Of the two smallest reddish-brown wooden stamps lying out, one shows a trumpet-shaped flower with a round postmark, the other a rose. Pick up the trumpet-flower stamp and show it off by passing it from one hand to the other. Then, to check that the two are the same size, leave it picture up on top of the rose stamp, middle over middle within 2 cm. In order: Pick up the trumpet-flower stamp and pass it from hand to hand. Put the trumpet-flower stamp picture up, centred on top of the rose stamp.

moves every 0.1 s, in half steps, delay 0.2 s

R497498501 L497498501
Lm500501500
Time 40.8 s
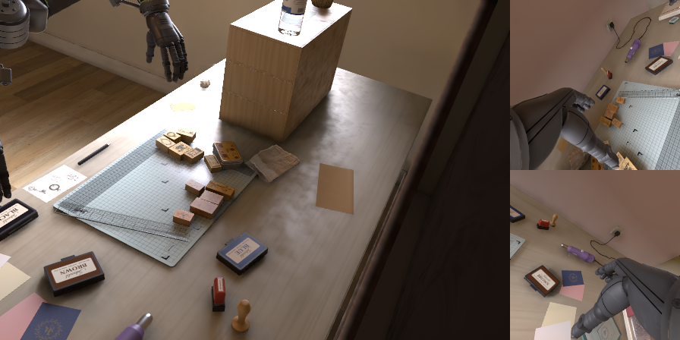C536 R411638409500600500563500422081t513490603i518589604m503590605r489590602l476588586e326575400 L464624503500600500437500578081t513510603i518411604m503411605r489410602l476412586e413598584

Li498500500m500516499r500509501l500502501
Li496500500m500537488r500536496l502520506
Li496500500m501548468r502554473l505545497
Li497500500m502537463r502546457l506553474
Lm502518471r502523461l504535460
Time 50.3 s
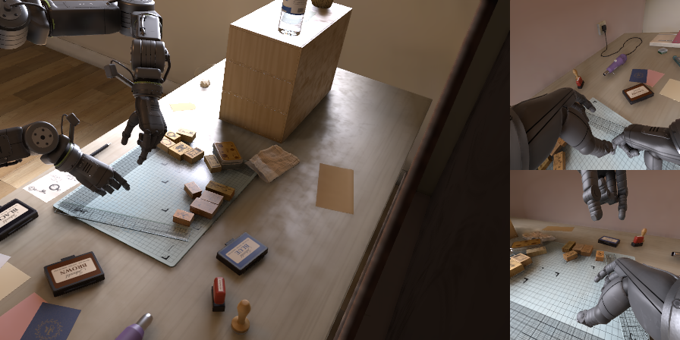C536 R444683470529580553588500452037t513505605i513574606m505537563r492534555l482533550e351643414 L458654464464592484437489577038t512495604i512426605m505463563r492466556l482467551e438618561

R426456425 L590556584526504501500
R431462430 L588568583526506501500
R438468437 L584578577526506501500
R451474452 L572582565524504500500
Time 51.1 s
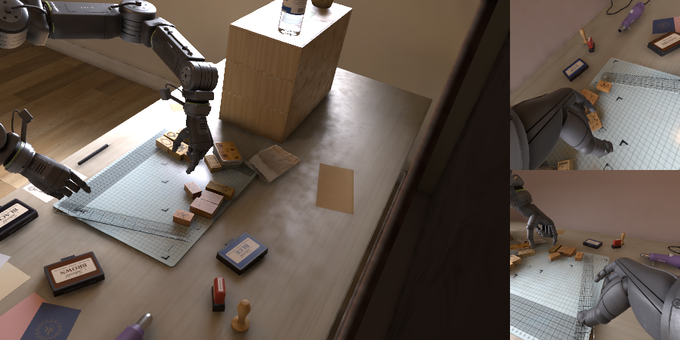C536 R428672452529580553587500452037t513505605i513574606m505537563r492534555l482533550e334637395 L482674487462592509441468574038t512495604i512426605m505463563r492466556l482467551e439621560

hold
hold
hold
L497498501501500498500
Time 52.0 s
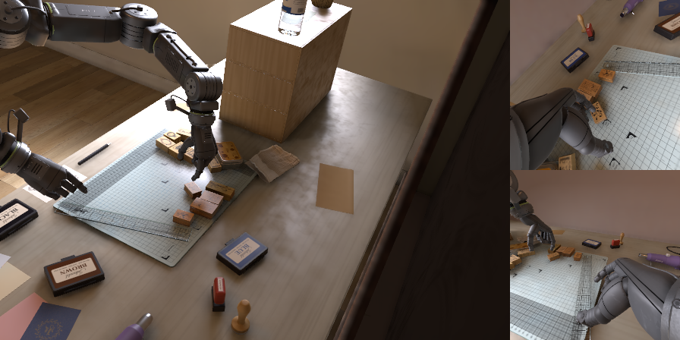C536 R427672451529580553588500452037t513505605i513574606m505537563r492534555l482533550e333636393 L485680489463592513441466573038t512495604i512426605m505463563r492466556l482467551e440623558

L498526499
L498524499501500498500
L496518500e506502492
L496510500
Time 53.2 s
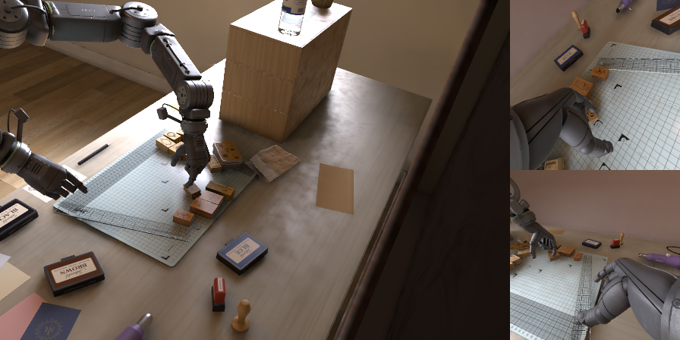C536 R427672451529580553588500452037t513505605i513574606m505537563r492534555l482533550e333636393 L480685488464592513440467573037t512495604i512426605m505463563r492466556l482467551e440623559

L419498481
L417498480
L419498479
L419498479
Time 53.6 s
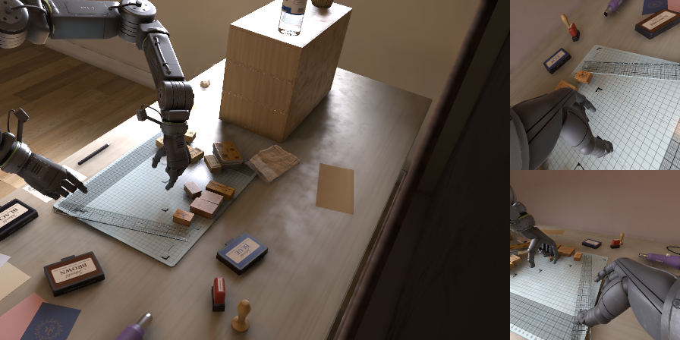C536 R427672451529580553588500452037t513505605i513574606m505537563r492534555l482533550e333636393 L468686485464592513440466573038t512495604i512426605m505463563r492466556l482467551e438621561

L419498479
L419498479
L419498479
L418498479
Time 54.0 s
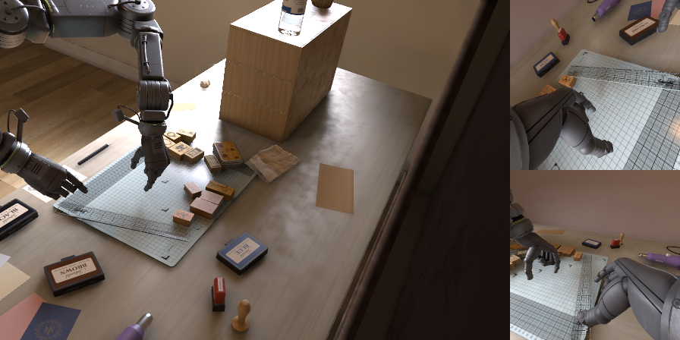C536 R427672451529580553588500452037t513505605i513574606m505537563r492534555l482533550e333636393 L456686481464592513441466573037t512495604i512426605m505463563r492466556l482467551e438619563

L419498479
L427498483
L437498485
L451498487
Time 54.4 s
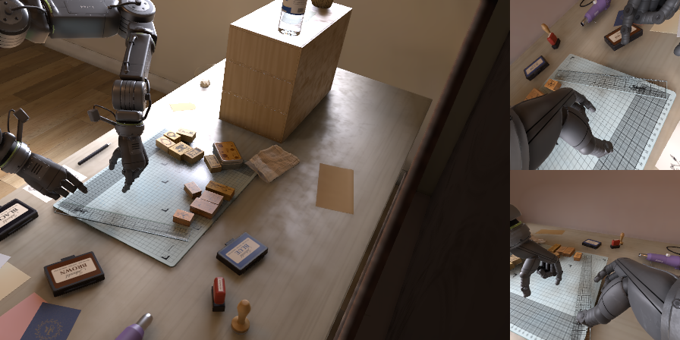C536 R427672451529580553588500452037t513505605i513574606m505537563r492534555l482533550e333636393 L444686478464592513440466573037t512495604i512426605m505463563r492466556l482467551e438620563

R497500501501502498500 L465496491
R504502511501508498500 L479478493
R512504523502516496500 L493454490
R525510542504526495500 L508424473491502500500
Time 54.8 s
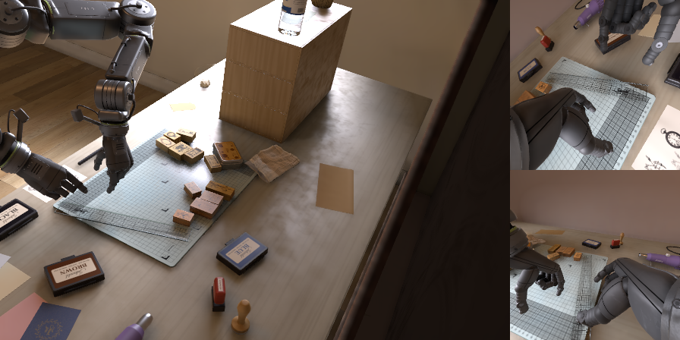C536 R427672451529580553587500451037t513505605i513574606m505537563r492534555l482533550e333636393 L437686476463592513441466573037t512495604i512426605m505463563r492466556l482467551e438621561

R537518558507536494500 L522402455482502501500
R544528568508542492500 L536396435474500499500
R543538570509544491500 L541398422472500499500
R538544563509542491500e555536579 L542410420472500499500
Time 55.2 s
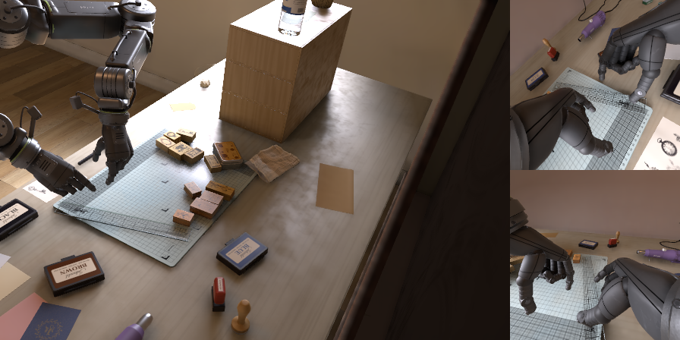C536 R432674457538578550580500440037t513505605i513574606m505537563r492534555l482533550e337641398 L438675471464593509441470575037t512495604i512426605m505463563r492466556l482467551e439621561

R528548550506538492500e557492563 L537422427475500498500
R519542535505530494500e551466543 L530438443479500497500
R511536520502520495500e541460527 L520454461486500498500
R504524511e524474515 L511470476
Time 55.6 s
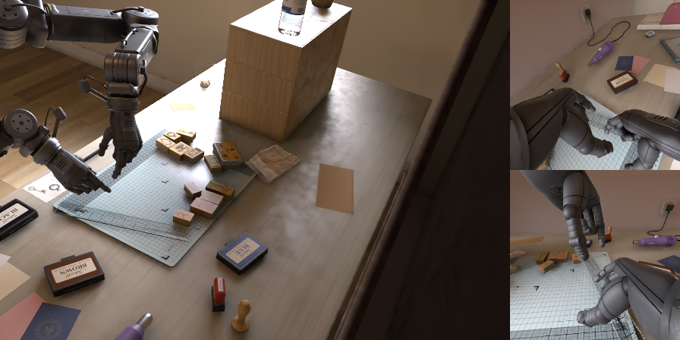C536 R438681466551574543565500424037t513505605i513574606m505537563r492534555l482533550e346647411 L445661459464593495441481578037t512495604i512426605m505463563r492466556l482467551e442623555

Re512486508
R497504501500502500500
L498496499498500499500
hold
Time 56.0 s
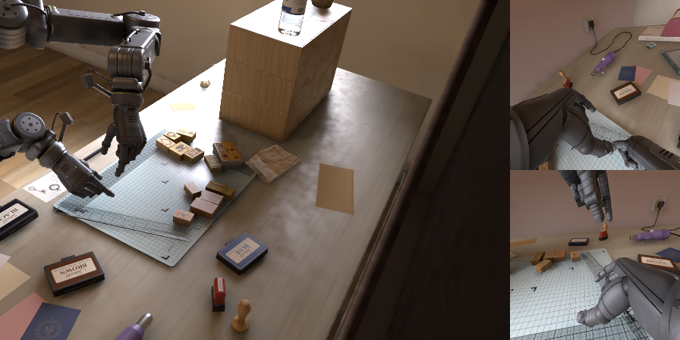C536 R439685468555573541560499420037t513505605i513574606m505537563r492534555l482533550e351643414 L448656455465593491441485579037t512495604i512426605m505463563r492466556l482467551e443625552

hold
R490488493 L513502515501498503500
R479478484e486498478 L530506531502498505500
R461466469 L555514553503496508500
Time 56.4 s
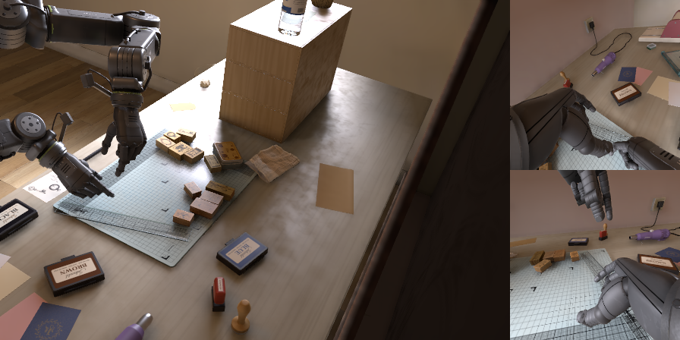C536 R439685468555573540559500420037t513505605i513574606m505537563r492534555l482533550e351642414 L448656455465593491441486579037t512495604i512426605m505463563r492466556l482467551e443624552

R450460456 L574520570505496509500
R445460451 L589526581506496511500
R447466452 L593530585508496512500
R457474459 L594538588508496512500
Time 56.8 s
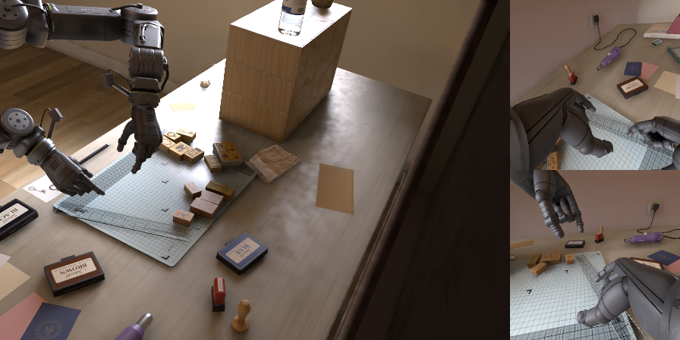C536 R434680463555573540559500420037t513505605i513574606m505537563r492534555l482533550e348641409 L456659463461592492440482578037t512495604i512426605m505463563r492466556l482467551e441622557

R467480470 L592544587508496512500
R480488482 L591554586506496511500
L586562582509496510500
L574568570507496510500
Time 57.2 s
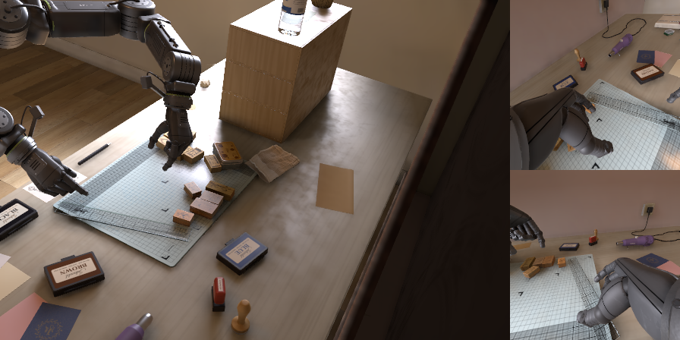C536 R428676457555573540559500420037t513505605i513574606m505537563r492534555l482533550e342638401 L471665476454589494440474576037t512495604i512426605m505463563r492466556l482467551e439619561

L559568555507496510500
L539560539506498507500
L524546526
L511528514
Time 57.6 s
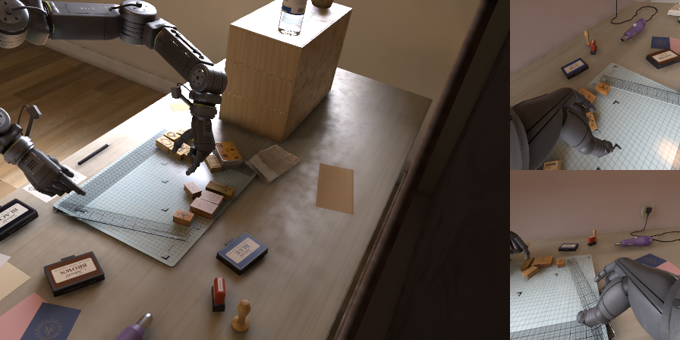C536 R427676456555573540559500420037t513505605i513574606m505537563r492534555l482533550e341638400 L482675487449586496441468574037t512495604i512426605m505463563r492466556l482467551e439621560

L504514506
hold
hold
hold
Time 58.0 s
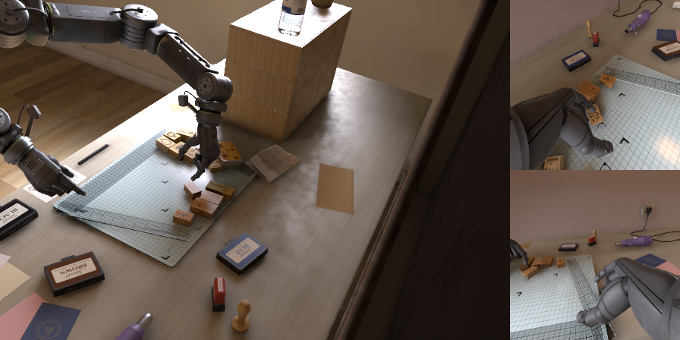C536 R427676456555573540559500420037t513505605i513574606m505537563r492534555l482533550e341638400 L485680490448585497441466574037t512495604i512426605m505463563r492466556l482467551e440624558

hold
L498506499502500501500
L498514499e503500493
L498522499e505504489
L497526501
L497524501
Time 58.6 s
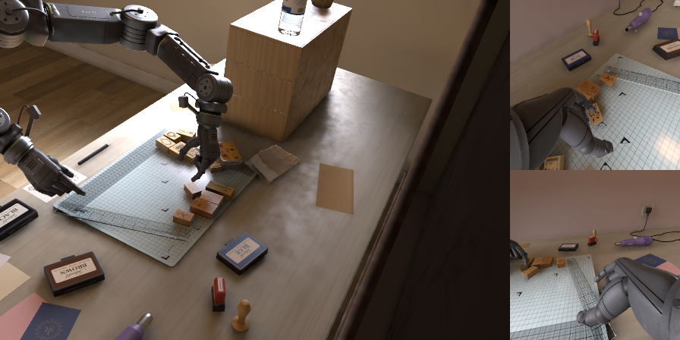C536 R427676456555573540559500420037t513505605i513574606m505537563r492534555l482533550e341638400 L485681490448585498441466573037t512495604i512426605m505463563r492466556l482467551e440624558

L497518501
L497512501
L496504500
L488504497
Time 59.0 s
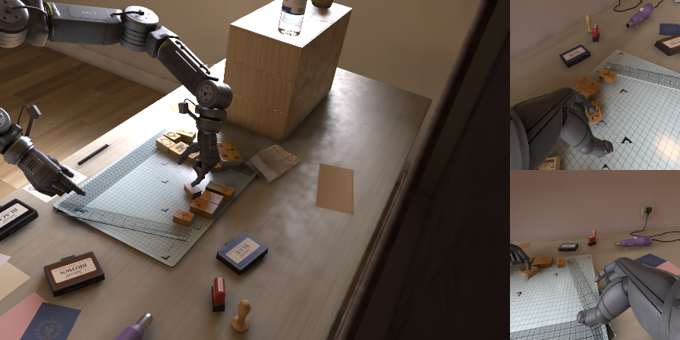C536 R427676456555573540559500420037t513505605i513574606m505537563r492534555l482533550e341638400 L485685490447585498441466573037t512495604i512426605m505463563r492466556l482467551e441625557

L478504495
L464504488
L448502483
L434502477
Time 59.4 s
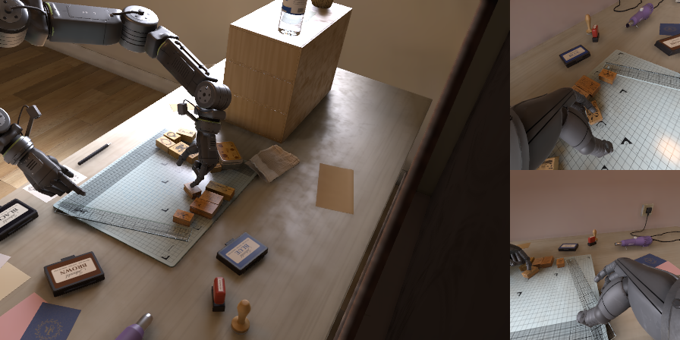C536 R427676456555573540559500420037t513505605i513574606m505537563r492534555l482533550e341638400 L484685489448585497441466573037t512495604i513427605m505463563r492466556l482467551e440625557

L425502473
L422498469
L417496470
L417498470
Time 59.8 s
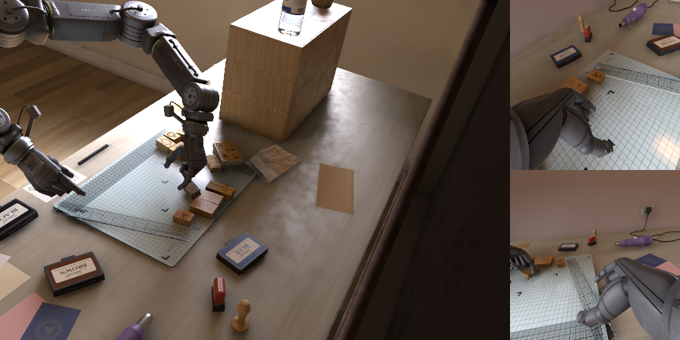C536 R427676456555573540560500420037t513505605i513574606m505537563r492534555l482533550e341638400 L476686486448585498441466573037t512495604i513426605m505463563r492466556l482467551e439622560

L417498470
L417498470
L417498470
L417498470
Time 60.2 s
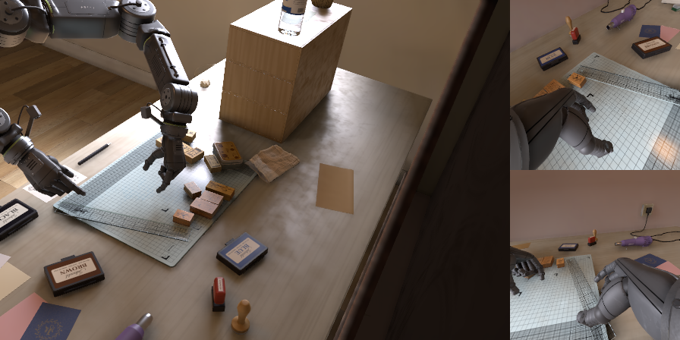C536 R427676456555573540560500420037t513505605i513574606m505537563r492534555l482533550e341638400 L464686481448585498441466573037t512495604i513426605m505463563r492466556l482467551e438620562

L417498470
L418498468
L420496469
L427496472
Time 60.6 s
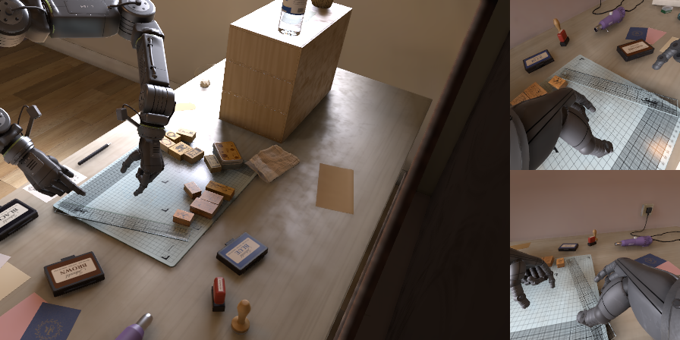C536 R427676456555573540560500420037t513505605i513574606m505537563r492534555l482533550e341638400 L451686476448585498441466573037t512495604i513426605m505463563r492466556l482467551e438620563

R499498502 L434498475
R508500506498500504500 L449498482
R521504512494500508500 L464496486
R539512520489500515500e543508546 L480478491
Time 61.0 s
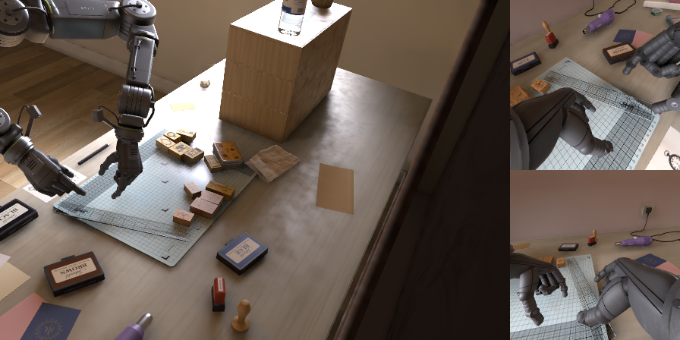C536 R427676456555573540560500420037t513505605i513574606m505537563r492534555l482533550e341638400 L440686471448585498441466573037t512495604i513426605m505463563r492466556l482467551e438621562

R554522526485500519500e552514560 L493456490
R553532528486500522500e552514565 L511426481491500500500
R546534525487500520500 L525406468483500499500
R531534518489500515500 L540398450475500498500
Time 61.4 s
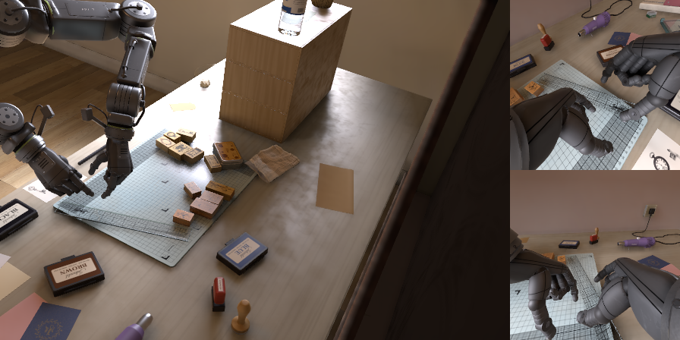C536 R432678459550578537560500420037t513505605i513574606m505537563r492534555l482533550e346638405 L436684469448585498441466573037t512495604i513426605m505463563r492466556l482467551e438622561

R518528513491500509500 L549402439473500497500
R508518506 L550412437473500497500
L546424442475500498500
L536440455479500497500
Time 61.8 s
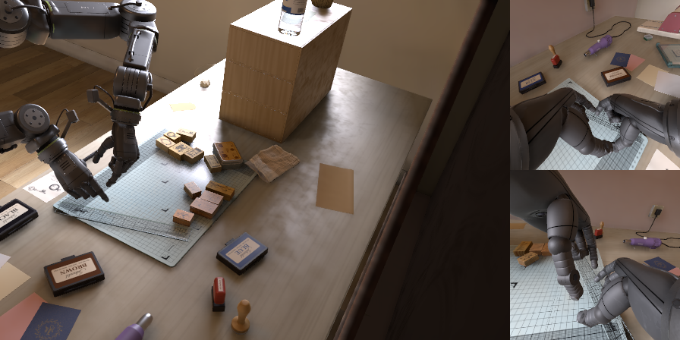C536 R438683462543585532560500420037t513505605i513574606m505537563r492534555l482533550e352639414 L442669462449585489441474576037t512495604i513426605m505463563r492466556l482467551e439621560

L525454468486500498500
L513470482
L506484492
hold
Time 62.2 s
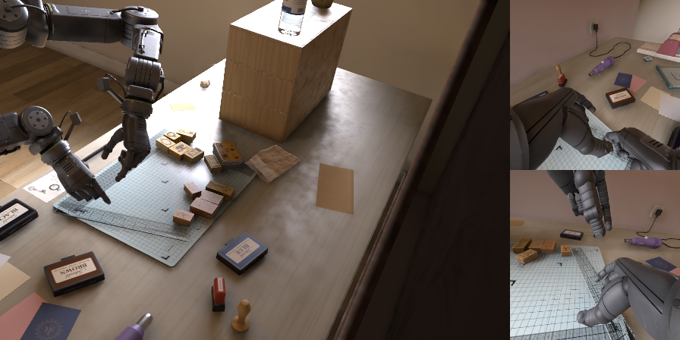C536 R439685462542585531560500420037t513505605i513574606m505537563r492534555l482533550e353639415 L448659454450584479441484579037t512495604i513426605m505463563r492466556l482467551e441623556

L498498499498500499500
hold
hold
hold
R490488493 L511502514502500501500
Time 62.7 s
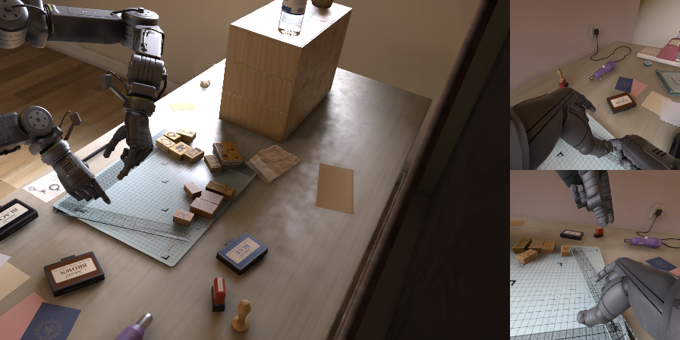C536 R439685462542585531560500420037t513505605i513574606m505537563r492534555l482533550e353639415 L449657453450584478441486579037t512495604i513426605m505463563r492466556l482467551e442624555

R482476487 L528504530506500501500
R467462472 L553510554510498502500
R454456462 L570516573513500501500
R448456455 L583524585514500502500
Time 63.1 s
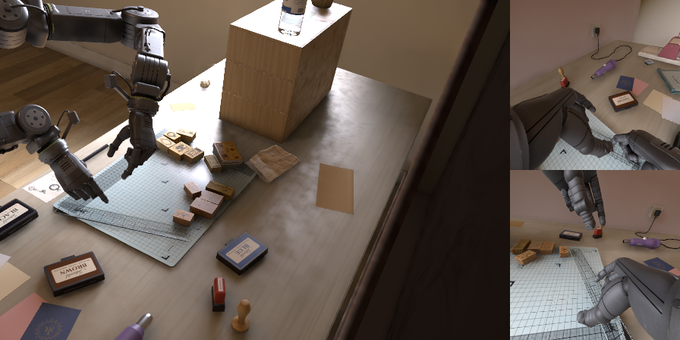C536 R438683461542585531560500420037t513505605i513574606m505537563r492534555l482533550e352638413 L452658456450584479441484579037t512495604i513426605m505463563r492466556l482467551e441623556

R450462456 L586528591515500500500
R457472463 L586536591515500500500
R468478473e478478471 L586540591515500500500
R480486482e489482484 L584552588515500500500
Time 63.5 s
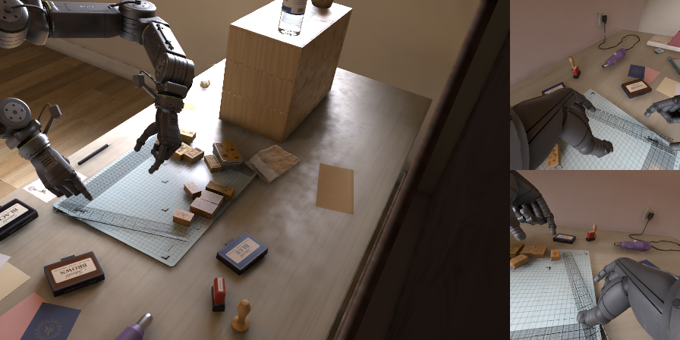C536 R430677454542585531560500420037t513505605i513574606m505537563r492534555l482533550e347635405 L465662469448584485441478577037t512495604i513426605m505463563r492466556l482467551e439620560

L581560584517500501500
L569564572515500500500
L554566557515500500500
L538556539512500499500
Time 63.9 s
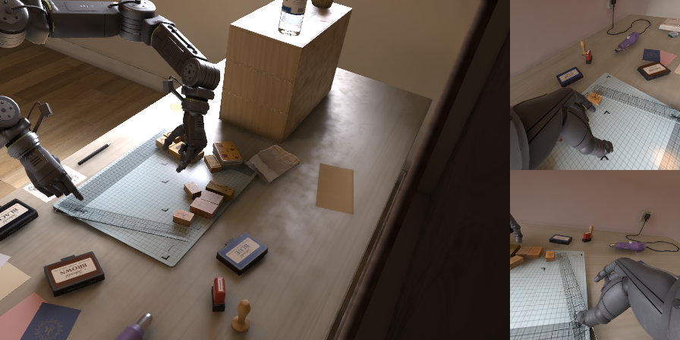C536 R428675451542585531560500420037t513505605i513574606m505537563r492534555l482533550e344632401 L478670483447585492441471575037t512495604i513426605m505463563r492466556l482467551e439620561

L524546526
L511530514505500498500
hold
hold
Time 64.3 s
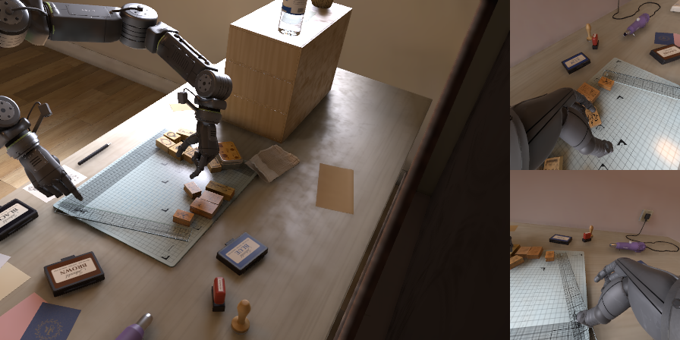C536 R427675451542585531560500420037t513505605i513574606m505537563r492534555l482533550e344632401 L484679489447585496441466574037t512495604i513426605m505463563r492466556l482467551e440623559

hold
L497498501
hold
L497498501
L497506501
L497514501
L497522501
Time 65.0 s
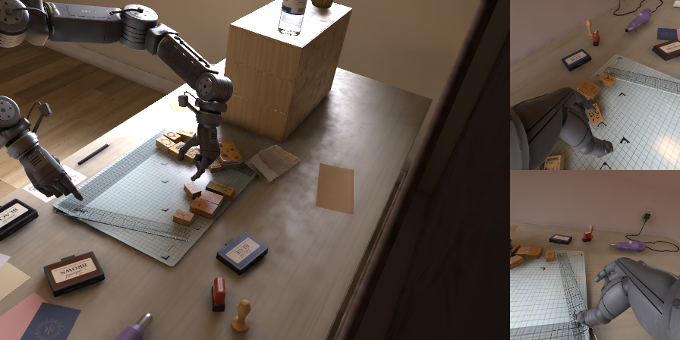C536 R427675451542585531560500420037t513505605i513574606m505537563r492534555l482533550e344632401 L485680490448585497441466573037t512495604i513426605m505463563r492466556l482467551e440624558

L497524501
L497522501
L498518499
hold
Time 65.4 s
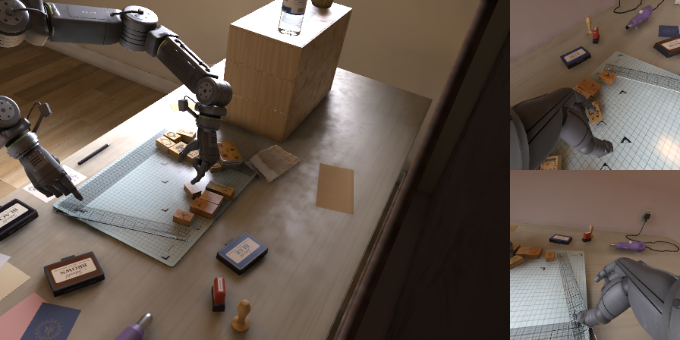C536 R427675451542585531560500420037t513505605i513574606m505537563r492534555l482533550e344632401 L485684490448585497441466573037t512495604i513426605m505463563r492466556l482467551e440625558

L496504500
L488502497
L478502495
L464502488
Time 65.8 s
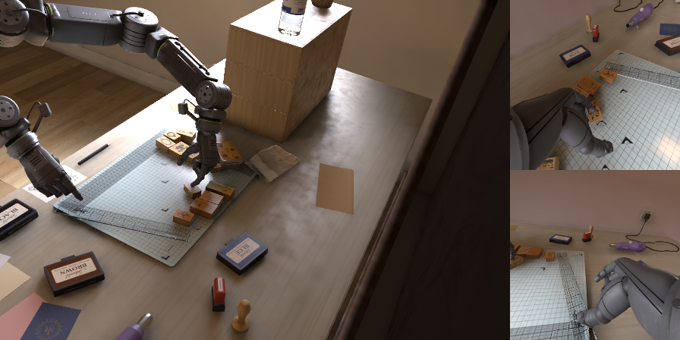C536 R427674451542585531560500420037t513505605i513574606m505537563r492534555l482533550e344632401 L485685490448585497441466573037t512495604i513427605m505463563r492466556l482467551e440626557

L449502482
L435502478
L426502474
L421498471
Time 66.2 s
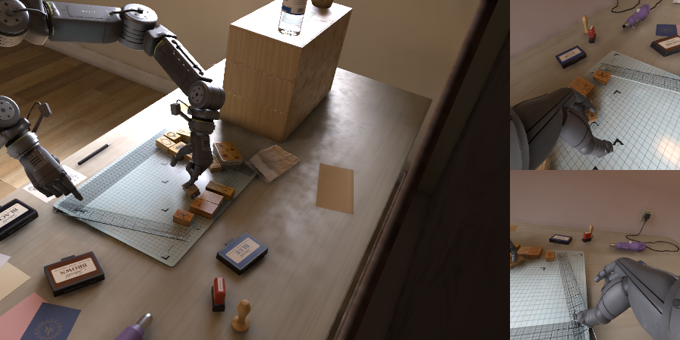C536 R427675451542585531560500420037t513505605i513574606m505537563r492534555l482533550e344632401 L480686487448585497441467573037t512495604i513427605m505463563r492466556l482467551e440624559

L417496470
L415496469
L417496470
L417498470
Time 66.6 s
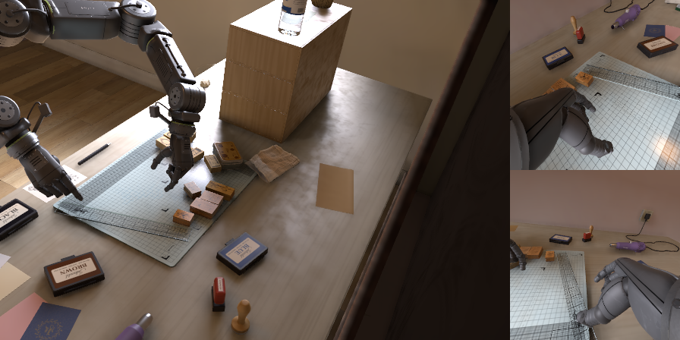C536 R427675451542585531560500420037t513505605i513574606m505537563r492534555l482533550e344632401 L468686483448585497441466573037t512495604i513426605m505463563r492466556l482467551e438621562

L417500470
L418498468
L418498468
L418498468
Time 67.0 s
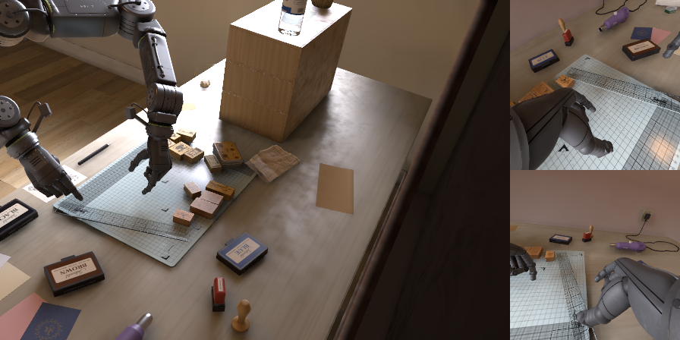C536 R427675451542585531560500420037t513505605i513574606m505537563r492534555l482533550e344632401 L456686478448585497441466573037t512495604i513426605m505463563r492466556l482467551e437620563

L419498470
L426498474
L436498476
L451498482
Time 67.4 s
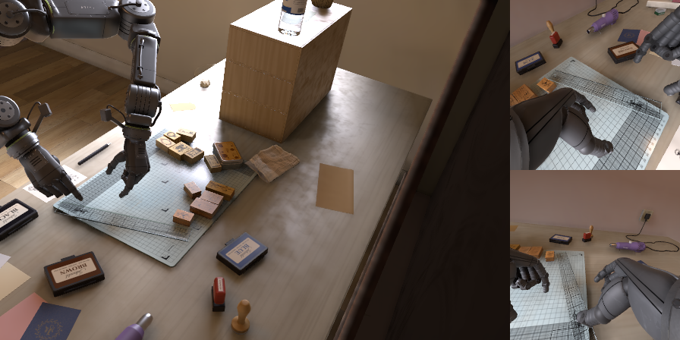C536 R427675451542585531560500420037t513505605i513574606m505537563r492534555l482533550e344632401 L443686473448585497441466573037t512495604i513426605m505463563r492466556l482467551e438620563

R499500502 L464494486
R509502510 L478478490
R521506522 L491456490
R538516539499502502500 L509428480492500499500
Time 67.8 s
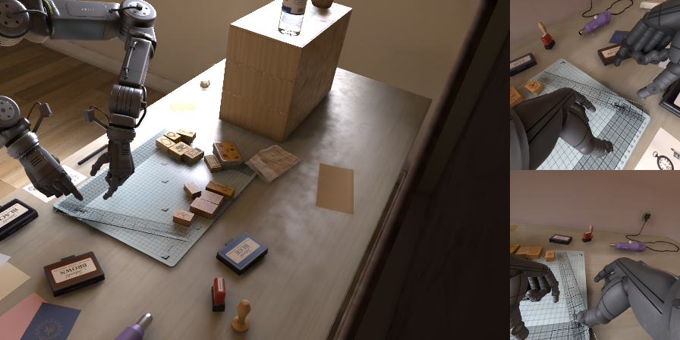C536 R428675451542585531560500420037t513505605i513574606m505537563r492534555l482533550e344632401 L436686470448585497441466573037t512495604i513426605m505463563r492466556l482467551e438622561

R550526551 L525406468483500499500
R550536551 L542398451477500498500
R542542543500500500500 L551402440472500499500e515504476
R528540530e521532542 L553412436473500497500
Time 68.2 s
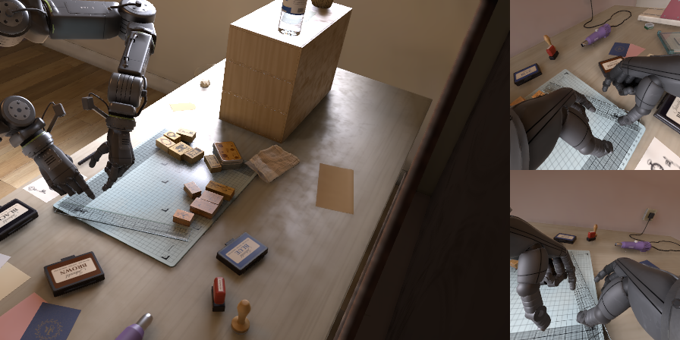C536 R434677457541586530559500419037t513505605i513574606m505537563r492534555l482533550e349633407 L438675466448585493441470575037t512495604i513426605m505463563r492466556l482467551e438621561

R516534518e509532528 L546424442475500498500
R507522510e503526517 L536440455479500497500
L525454469486500498500
R499504502 L513470482490500498500
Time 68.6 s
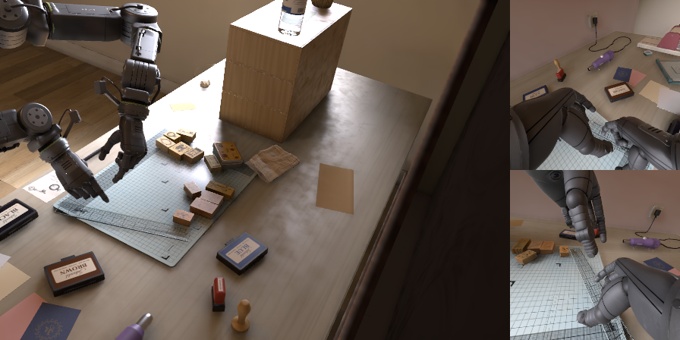C536 R438684462541586530559500419037t513505605i513574606m505537563r492534555l482533550e353637414 L447662456449584482440481578037t512495604i513426605m505463563r492466556l482467551e440622558

hold
hold
hold
hold
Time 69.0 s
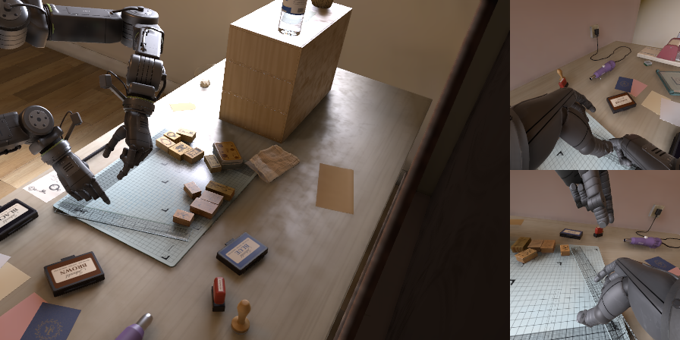C536 R439685462541586530559500419037t513505605i513574606m505537563r492534555l482533550e353639415 L449657453450584477440486579037t512495604i513426605m505463563r492466556l482467551e441623555

hold
R490486493 L511502514502500501500
R482474487 L528506530506500501500
R467462472 L553512554511500500500
R454456462 L570516573513500501500
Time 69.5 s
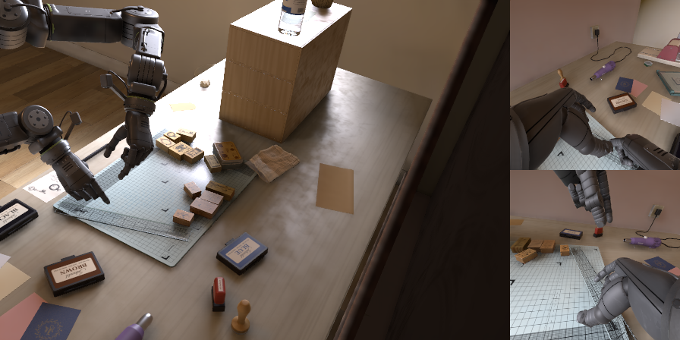C536 R438684462541586530559500419037t513505605i513574606m505537563r492534555l482533550e353639415 L450657454450584477440486579037t512495604i513426605m505463563r492466556l482467551e441623556

R448458455 L583522585515500500500
R450464456 L587528589515500500500
R458472462 L589536590517500501500
R469478471e478476471 L587542589517500501500
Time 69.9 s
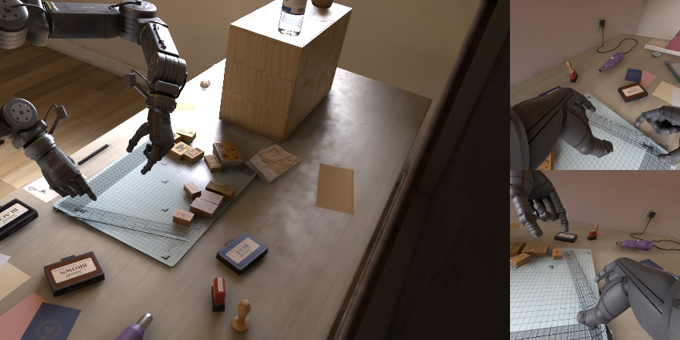C536 R432678456541586530559500419037t513505605i513574606m505537563r492534555l482533550e349636408 L461660465449584483440480578037t512495604i513426605m505463563r492466556l482467551e440620559

R481486485 L586550587517500501500
R488492492 L579558583517500501500
L569564572515500500500
L555566558515500500500
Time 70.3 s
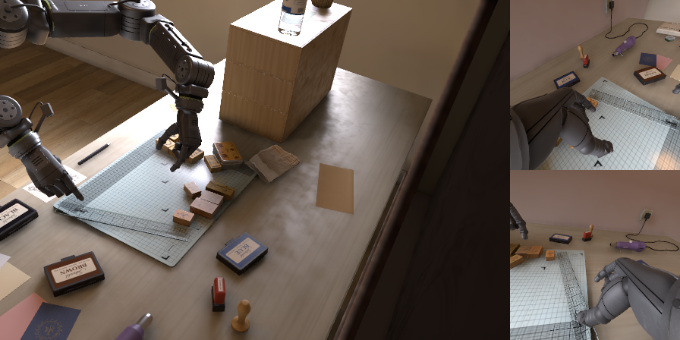C536 R428675452541586530559500419037t513505605i513574606m505537563r492534555l482533550e344633402 L475667479448585490441473576037t512495604i513426605m505463563r492466556l482467551e439619561

L537558540
L524546526509500500500
L511530514
hold
